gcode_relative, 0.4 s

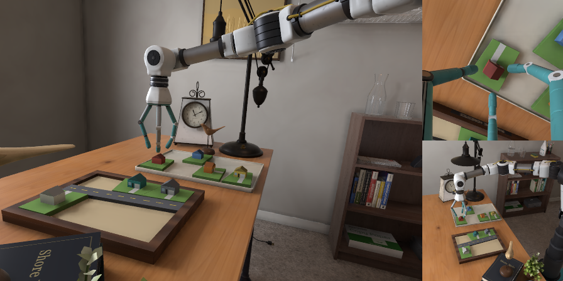R 621 -530 78, -1 1 -100, -99 15 1, 58, tips 0 -35 199, 31 18 199, -30 18 199. Base. Camera 313 265 297, 15 -96 -22, -98 -17 7

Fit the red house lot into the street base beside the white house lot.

G91 G1 X-0.3 Y-0.5 Z-5.3 A0.0 B0.0 C0.0 S58.0
M100 (thumb) 0.0 1.0 0.0
M100 (index) -1.1 -1.2 0.1
M100 (middle) 1.1 -0.5 0.0
